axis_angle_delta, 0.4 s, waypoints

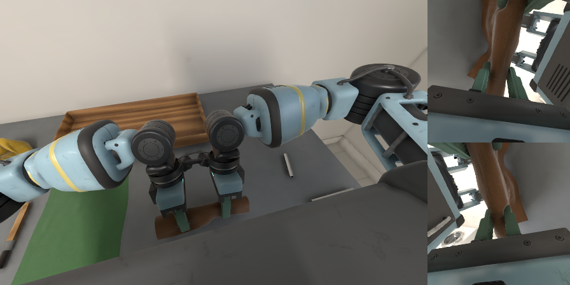R 272 -74 79, -47 9 -88, 88 -1 -47, 20. L 272 26 81, -47 -7 -88, -88 2 47, 31. Base. Head -14 52. Camera 160 -19 499, 60 -15 -78, -25 -97 0

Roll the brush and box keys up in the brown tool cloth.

right position: -5.2 -0.2 -0.3; rotation: -0.98 0.19 0.09 0.2; gripper: 1.8
left position: -5.2 0.1 -0.2; rotation: -0.08 0.56 -0.82 0.4; gripper: 2.9
base: 0.0 0.0 0.0
